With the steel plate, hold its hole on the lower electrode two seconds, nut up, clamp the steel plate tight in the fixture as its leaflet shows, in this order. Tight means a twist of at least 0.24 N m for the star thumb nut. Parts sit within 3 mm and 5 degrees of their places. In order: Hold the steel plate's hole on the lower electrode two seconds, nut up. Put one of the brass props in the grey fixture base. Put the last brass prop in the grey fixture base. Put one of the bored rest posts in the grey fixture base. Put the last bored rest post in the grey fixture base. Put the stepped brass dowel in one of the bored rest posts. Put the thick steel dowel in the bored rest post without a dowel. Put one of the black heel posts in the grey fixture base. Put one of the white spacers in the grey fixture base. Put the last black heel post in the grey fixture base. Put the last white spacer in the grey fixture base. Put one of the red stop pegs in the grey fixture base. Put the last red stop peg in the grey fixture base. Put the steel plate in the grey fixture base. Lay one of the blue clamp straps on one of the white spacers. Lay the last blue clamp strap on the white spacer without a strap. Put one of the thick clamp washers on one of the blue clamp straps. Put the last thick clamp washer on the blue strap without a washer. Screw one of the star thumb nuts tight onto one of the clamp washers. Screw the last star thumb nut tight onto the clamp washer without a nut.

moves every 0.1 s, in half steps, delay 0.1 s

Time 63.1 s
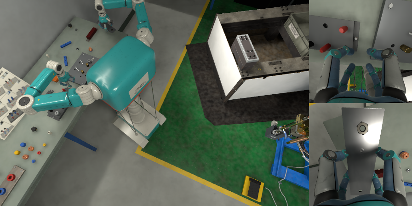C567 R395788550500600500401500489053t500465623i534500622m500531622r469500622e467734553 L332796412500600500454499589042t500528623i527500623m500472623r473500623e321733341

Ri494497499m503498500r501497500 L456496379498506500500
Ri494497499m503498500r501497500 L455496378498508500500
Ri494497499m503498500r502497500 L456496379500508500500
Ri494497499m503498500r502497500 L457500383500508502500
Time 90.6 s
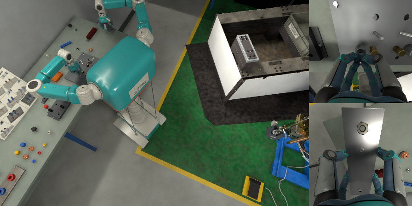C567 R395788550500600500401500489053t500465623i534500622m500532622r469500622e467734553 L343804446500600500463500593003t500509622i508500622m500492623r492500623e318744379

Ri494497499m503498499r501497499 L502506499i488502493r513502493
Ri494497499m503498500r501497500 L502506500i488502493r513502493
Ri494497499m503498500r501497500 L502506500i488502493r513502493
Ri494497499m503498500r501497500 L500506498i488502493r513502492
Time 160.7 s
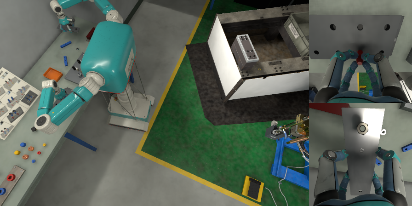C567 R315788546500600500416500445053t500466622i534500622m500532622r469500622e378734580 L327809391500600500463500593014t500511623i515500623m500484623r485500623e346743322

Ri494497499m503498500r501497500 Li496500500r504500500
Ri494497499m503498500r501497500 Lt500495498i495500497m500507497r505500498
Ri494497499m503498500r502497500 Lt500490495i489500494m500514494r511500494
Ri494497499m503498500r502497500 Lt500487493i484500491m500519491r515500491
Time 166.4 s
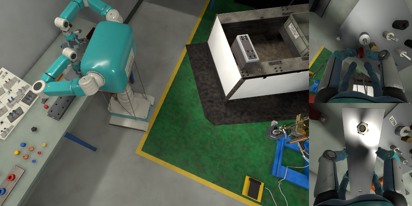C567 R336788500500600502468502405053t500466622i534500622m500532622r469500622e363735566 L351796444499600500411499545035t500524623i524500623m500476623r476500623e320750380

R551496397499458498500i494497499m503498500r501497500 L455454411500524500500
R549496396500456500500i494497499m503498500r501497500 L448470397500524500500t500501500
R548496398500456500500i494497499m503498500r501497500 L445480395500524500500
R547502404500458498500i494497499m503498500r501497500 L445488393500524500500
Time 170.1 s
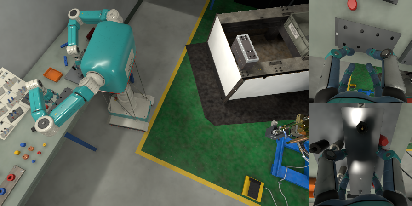C567 R351810463500600501537501407059t500462623i536500623m500534622r467500622e349750535 L317789380499600500444499583039t500526623i527500623m500473623r473500623e353734317

Rt500491500i509500500m500511500r488500500
R502498499t500481500i517500500m500522500r477500500
R504498499t500472499i522500501m500531499r473500500
Rt500473497m500523499r481500500
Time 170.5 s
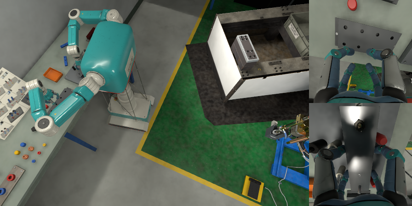C567 R352810463500600500537500407103t500443624i554500624m500559623r445500623e349750535 L317789379499600500444499583039t500526623i527500623m500473623r473500623e353734317

Rt500479496m500509500r488500500
R498496501t500485496m500499501r494500500
Rt500493497r496500499
R502494500t500499500r496500499
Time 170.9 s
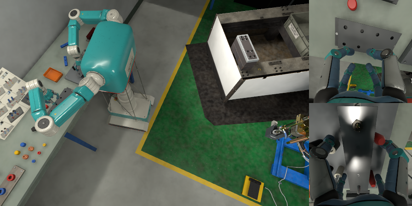C567 R352810463500600500537500407123t500425619i560500623m500562623r438500623e349750535 L317789379499600500444499583039t500526623i527500623m500473623r473500623e353734317

Rt500505502
R502494500t500512504m500499500
R502494500t500512503r500500499
R504492499t500510502r501500500
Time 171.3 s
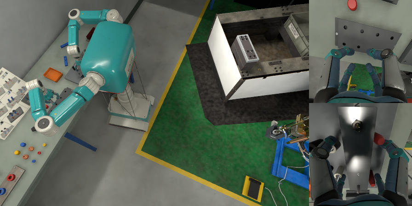C567 R352810463501600500537500407114t500433622i560500623m500561623r435500623e349750535 L317789380499600500444499583039t500526623i527500623m500473623r473500623e353734317

R502490499t500508501r502500500
R500480500t500506501r502500501
R500464500t500502501r502500501
R500440502500502502500t500506500i492500500m500491500r510500501
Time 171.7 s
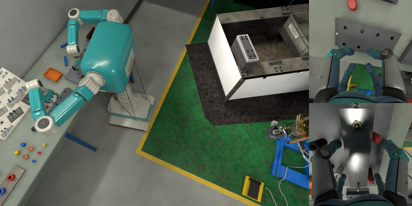C567 R353806463500600500537500407106t500442624i560500623m500561623r438500623e349748535 L317789380499600500444499583039t500526623i527500623m500473623r473500623e353734317

R497414505500506502500t500509500i489500500m500488500r512500500
R482402525502510500500i489500500m500488500r511500500
R462404547500514498500t500506500i489500500m500488500r511500500
R445418569500516498500t500504500i489500500m500488500r512500500
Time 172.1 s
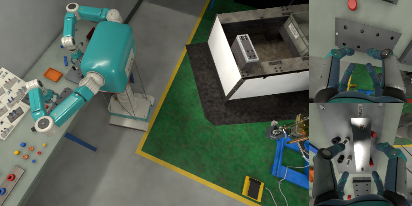C567 R348786468500600500530500405084t500450624i548500623m500548623r451500623e350736540 L317789379499600500444499583039t500526623i527500623m500473623r473500623e353734317

R433440583500514500500t500504500i489500500m500488500r512500500
R423460591500514500500t500506500i488500500m500488500r512500500e533474571
R422476595500516500500t500508500i493500500m500495500r510500500
R420484596502516500500t500511500i494500500m500495500r505500500
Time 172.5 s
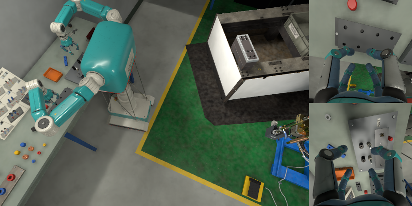C567 R330776491500600499517499401063t500459624i535500624m500535623r465500624e357731556 L317789380499600500444499583039t500526623i527500623m500473623r473500623e353734317

R420492596502514500500i498500500m500499500
R420500596500514502500t500504499i491500498m500491498r508500498
R420508596500516502500t500505500i498500500m500498500r502500500
R423522593502516500500t500504499i495500499m500495499r505500499
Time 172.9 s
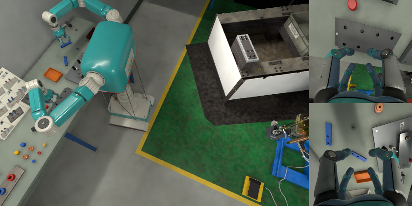C567 R312778512500600499506499400050t500466623i530500623m500530623r470500623e362732564 L317789380499600500444499583039t500526623i527500623m500473623r473500623e353734317

R426536589502516500500t500508498i493500498m500493498r507500498
R431556583500516502500t500501500i501500500m500502500r499500500
R440574572500514502500m500504501
R454590557502514500500i505500501
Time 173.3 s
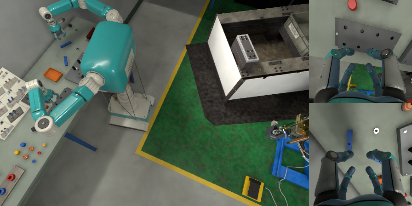C567 R299790528500600499495499400047t500469623i529500622m500529622r471500622e362739564 L317789380499600500444499583039t500526623i527500623m500473623r473500623e353734317

R469600538502514500500e493546486
R483594521501512502500e496542489
R494576509501510502500
R500546502500506502500
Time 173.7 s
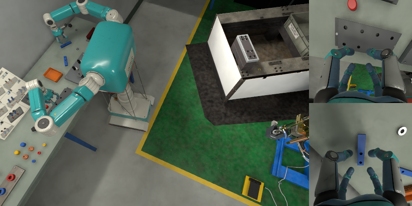C567 R294810534500600500486500401050t500469623i531500623m500532623r469500623e361748561 L317789380499600500444499583039t500526623i527500623m500473623r473500623e353734317

R502516499
hold
hold
hold
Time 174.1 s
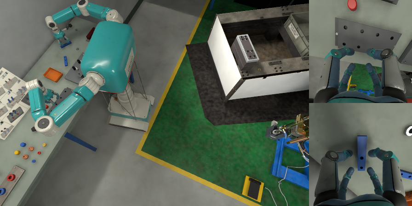C567 R294813534500600500485500401050t500469623i531500623m500532623r469500623e361750561 L317789380499600500444499583039t500526623i527500623m500473623r473500623e353734317

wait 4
R504506499500502500500
R507518497
R507522497
R504518499
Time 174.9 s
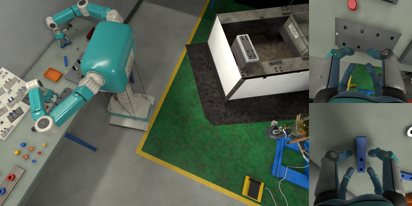C567 R295816534500600500484500401050t500469623i531500623m500532623r469500623e361752561 L317789380499600500444499583039t500526623i527500623m500473623r473500623e353734317

R502512499
R500506500t500504500i497500500m500496500r503500500
R502502500t500512500i489500500m500488500r511500500
R502500500t500512500m500488500r511500500
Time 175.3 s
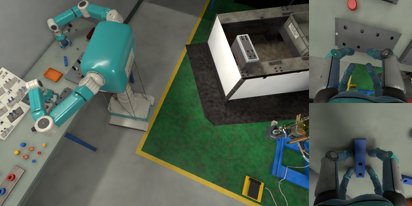C567 R295819534500600500485500401042t500473623i528500623m500528623r472500623e361753560 L317789380499600500444499583039t500526623i527500623m500473623r473500623e353734317

Ri489500500m500489500r511500500
Rt500499500i501500500m500499500r505500500
Rt500509496i489500495m500488494r511500495
Rt500518491i477500488m500476487r522500488
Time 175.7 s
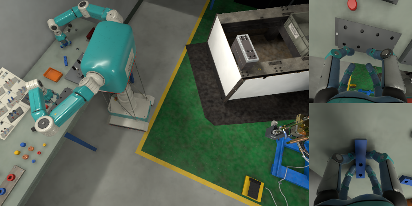C567 R295819534500600500484500401033t500477624i524500624m500523624r478500624e361753560 L317789380499600500444499583039t500526623i527500623m500473623r473500623e353734317

Rt500524486i468500480m500468479r530500480
Rt500522487i470500482m500469481r529500482
R502492500500502500500
R502474499500506500500t500521488
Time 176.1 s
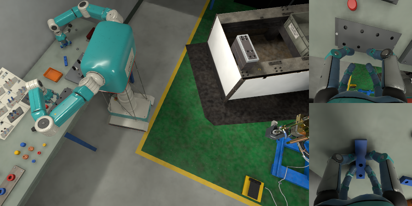C567 R295819534500600500483500401028t500480622i522500622m500521623r480500622e361753561 L317789380499600500444499583039t500526623i527500623m500473623r473500623e353734317

R505452495502512500500
R517432481502522500500
R531420464500530500500
R550424444500536500500e508462518
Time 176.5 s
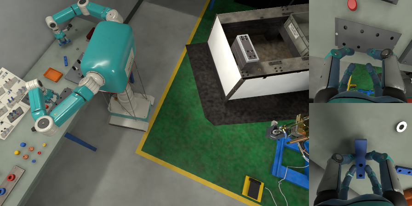C567 R299805528500600500465500406028t500480622i522500622m500521623r480500622e362747563 L317789380499600500444499583039t500526623i527500623m500473623r473500623e353734317

R567438425500540500500e508466516
R578458413500542500500
R581472410500542498500
R581484408500542498500
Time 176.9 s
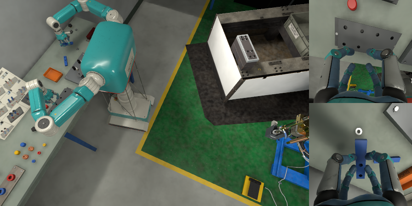C567 R316797509500600501438500422028t500480622i522500622m500521623r480500622e363743565 L317789380499600500444499583039t500526623i527500623m500473623r473500623e353734317

R582492406498542500500
R581494408498542500500
R581494408500542498500
R578494412500542498500
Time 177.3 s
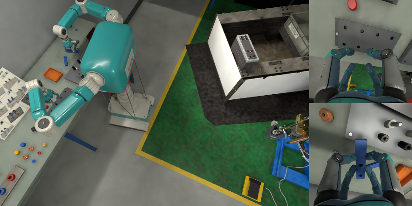C567 R333797489500600500417500445028t500480622i522500622m500521623r480500622e358745558 L317789380499600500444499583039t500526623i527500623m500473623r473500623e353734317

R572496420500538500500
R558496436500530500500
R544496453500522500500e483498465
R524496475500512500500
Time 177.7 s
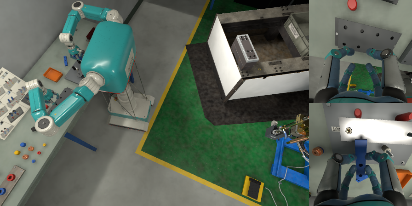C567 R344797477500600501408500462028t500480622i522500622m500521623r480500622e353746548 L317789380499600500444499583039t500526623i527500623m500473623r473500623e353734317

hold
hold
hold
R500494500498500500500
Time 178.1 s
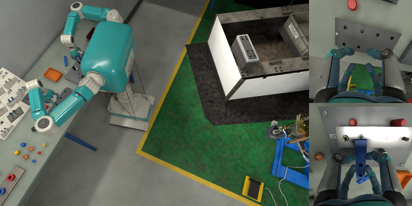C567 R345797476500600501407500463028t500480622i522500622m500521623r480500622e353746547 L317789380499600500444499583039t500526623i527500623m500473623r473500623e353734317

R502498500
R501502502
R501504502
R502504500
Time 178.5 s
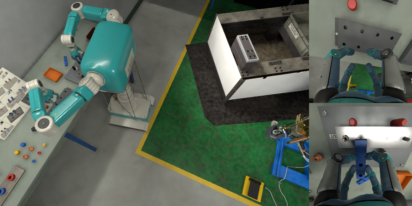C567 R345798476500600500407500464028t500480622i522500622m500521623r480500622e353746548 L317789380499600500444499583039t500526623i527500623m500473623r473500623e353734317

R502506500
R502506500
R500506500
R500506498
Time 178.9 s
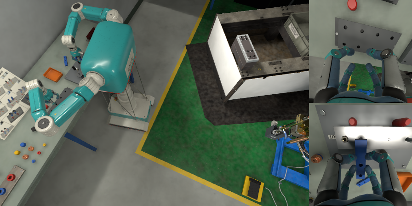C567 R345801476500600500407500463028t500480622i522500622m500521623r480500622e353748548 L317789380499600500444499583039t500526623i527500623m500473623r473500623e353734317

R502508500
R502508500
R502506500
R500504498
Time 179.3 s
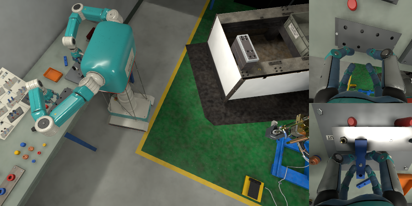C567 R345803476500600500407500464028t500480622i522500622m500521623r480500622e354749548 L317789380499600500444499583039t500526623i527500623m500473623r473500623e353734317

R500506498
R502506500
R502506500
R502506500
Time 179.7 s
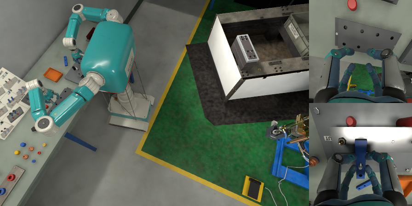C567 R345805476500600500407500463028t500480622i522500622m500521623r480500622e354751548 L317789380499600500444499583039t500526623i527500623m500473623r473500623e353734317

hold
R502496500
Rt500520489m501470481r529500481
Rm501470481
Rm501470481
Rm501470481
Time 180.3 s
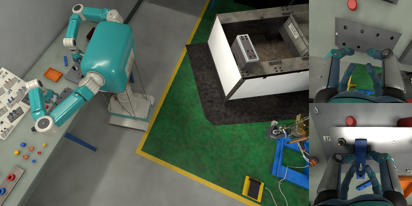C567 R345806476500600500407500463028t500480622i522500622m500521623r480500622e354751548 L317789380499600500444499583039t500526623i527500623m500473623r473500623e353734317

Rm501470481
Rt500515493i478500489m501478489r521500489
Rt500504498i493500497m500493497r507500497
R500498500t500499500i501500500m500501500r499500500
Rt500498500i502500500m500502500r498500500
Rt500497500i503500500m500503500r497500500
Rt500496500i504500500m500504500r496500500
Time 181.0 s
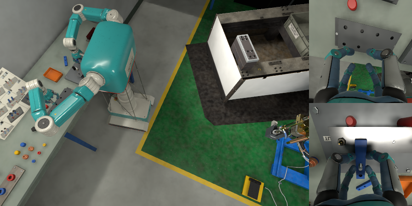C567 R345806476500600500407500463034t500477623i524500623m500524623r477500623e354751548 L317789380499600500444499583039t500526623i527500623m500473623r473500623e353734317

Rt500486500i513500500m500513500r487500500
R502496499r487500500
Rt500492500i508500500m500508500r491500500
hold
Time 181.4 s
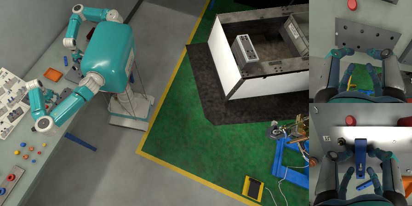C567 R345806476500600500407500464056t500465623i535500623m500534623r466500623e354751548 L317789380499600500444499583039t500526623i527500623m500473623r473500623e353734317

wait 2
R502494500
hold
R502490500
R500476500
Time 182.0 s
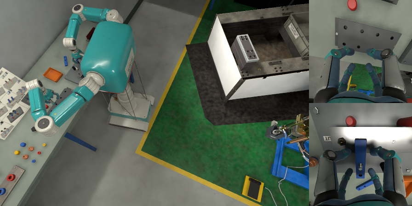C567 R345805476500600500407500463058t500464623i536500623m500535623r464500623e354750548 L317789380499600500444499583039t500526623i527500623m500473623r473500623e353734317

R493464503500504500500t500504500i496500500m500496500r504500500
R465466510500520500500t500504499i495500499m500494499r506500499
R432474519500536500500t500512497i483500496m500483496r517500496
R408486526500546500500t500503499i496500499m500496499r504500499
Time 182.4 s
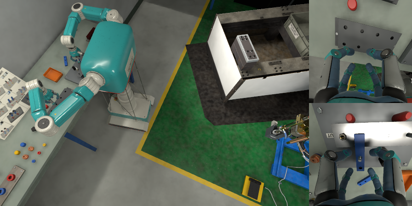C567 R337799478500600500403500477046t500470622i530500622m500529622r471500622e354747549 L317789380499600500444499583039t500526623i527500623m500473623r473500623e353734317

R394494531500552500500t500510497i487500496m500487496r512500496
R390502532500554500500t500495502i506500502m500507502r493500502
R393514528502554500500t500495502
R408534526501552502500i509500503
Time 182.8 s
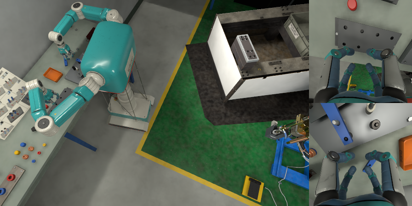C567 R313800485501600500402501518043t500471623i527500622m500527622r472500622e352747546 L317789380499600500444499583039t500526623i527500623m500473623r473500623e353734317

R429552520500546502500
R458556513500536502500
R485548505501526502500
R496526499501514502500
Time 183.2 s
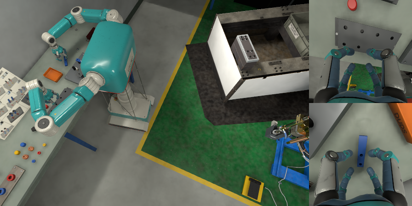C567 R302810489501600499410501543050t500468623i532500623m500531623r468500623e352753541 L317789380499600500444499583039t500526623i527500623m500473623r473500623e353734317

hold
hold
R502498499
R505508497
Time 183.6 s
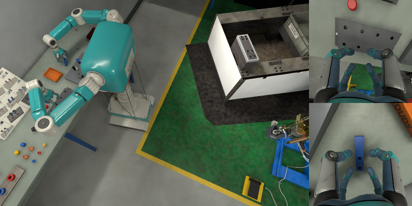C567 R302813489500600500412500547050t500468623i532500623m500531623r468500623e352754541 L317789380499600500444499583039t500526623i527500623m500473623r473500623e353734317

R505518497500498500500e500504498
R505520497
R502516499
R502512500
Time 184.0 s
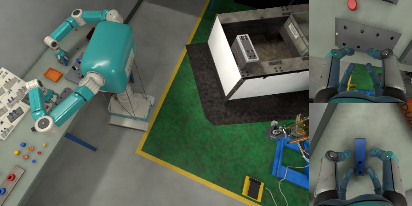C567 R303818488500600500411500546050t500468623i532500623m500531623r468500623e352756540 L317789380499600500444499583039t500526623i527500623m500473623r473500623e353734317

R502508500t500504500i496500500m500496500r503500500
R502504500t500512500i488500500m500489500r511500500
Rt500512500m500489500
Rt500511500i489500500m500489500r511500500
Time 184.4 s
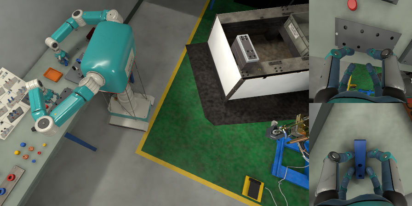C567 R303819488500600500411500546032t500478624i524500624m500523623r476500623e352757540 L317789380499600500444499583039t500526623i527500623m500473623r473500623e353734317

Rt500499500i499500500m500498500r505500500
Rt500509496i488500495m500489495r511500496
R500498500t500517491i476500487m500477487r522500488
Rt500524486i468500479m500469480r530500480
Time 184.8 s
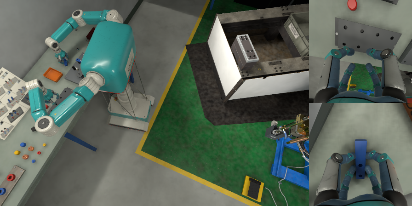C567 R302820488500600500411500546028t500479623i521500623m500521623r479500623e352757540 L317789380499600500444499583039t500526623i527500623m500473623r473500623e353734317

Ri469500481m500470482r529500482
R502492499m500471482
R502476499500494500500t500521488
R505454497500486500500
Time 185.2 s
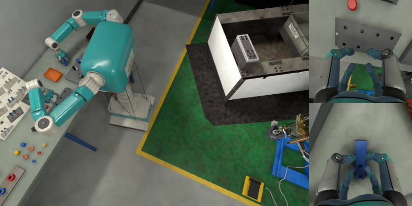C567 R303817488500600500410500543028t500480622i521500623m500521622r479500622e352756540 L317789380499600500444499583039t500526623i527500623m500473623r473500623e353734317

R512432491500474500500
R523414481500464500500
R547416464500456500500
R570430447500452500500
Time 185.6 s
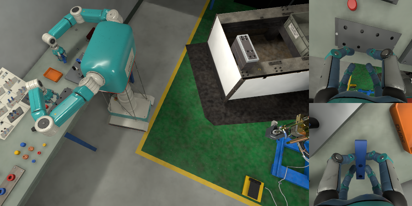C567 R308802483500600500402500520028t500480622i521500623m500521622r479500622e351748542 L317789380499600500444499583039t500526623i527500623m500473623r473500623e353734317

R585456434500450500500e493478486
R591478429500450500500e491488475
R588490430500454500500e491500467
R581494437500458500500e492502465
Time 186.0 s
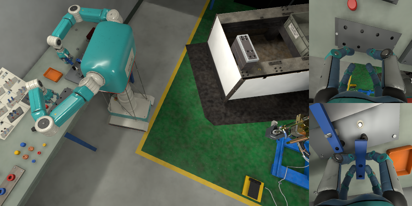C567 R329797466499600500402499479028t500480622i521500623m500521622r479500622e349745537 L317789380499600500444499583039t500526623i527500623m500473623r473500623e353734317

R565496450499466498500e493498470
R548496462499474498500e494500472
R527494480500486500500
R510494494
